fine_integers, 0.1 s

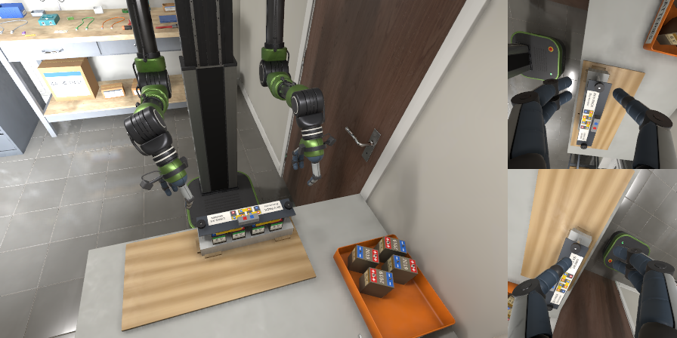R 570 -199 274, 0 0 -100, -85 -53 0, 60, tips 0 -39 145, 12 38 146, -12 38 147. L 569 200 274, -1 0 -100, 99 10 -1, 60, tips 0 39 145, 12 -38 147, -12 -38 147. Base. Camera 1068 -141 901, -65 22 -73, 27 96 4
56981,-19890,27439,-27435,15271,86,5998,0,-3926,14538,1151,3777,14640,-1152,3787,14664,56884,20049,27412,-21005,-23307,81,5965,0,3917,14528,1152,-3759,14679,-1152,-3757,14660,0,0,0

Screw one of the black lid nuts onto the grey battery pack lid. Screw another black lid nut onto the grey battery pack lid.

done
